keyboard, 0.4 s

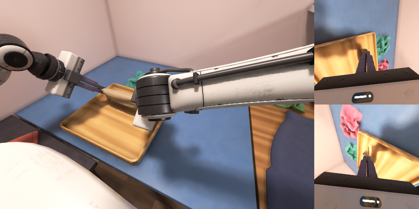R -34 303 337, -13 69 71, -32 64 -69, 4. L -225 302 426, 35 76 55, 32 -64 69, 4. Base. Head 32 42. Camera 398, 0 67 74, 100 0 0

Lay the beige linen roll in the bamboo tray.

R> d3 f22 w22 i2 e1 l2 x4 L> d3 f22 w22 i3 l1 x3
